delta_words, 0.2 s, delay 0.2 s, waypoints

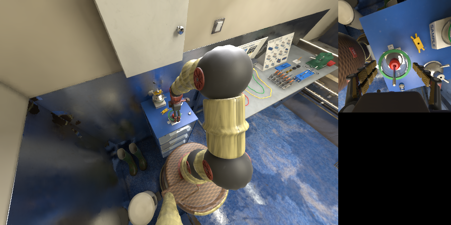R 45 759 451, 0 100 0, -20 0 98, 110. Camera 854, 0 85 52, 100 0 0

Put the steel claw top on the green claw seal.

R up 6 tipaway 0
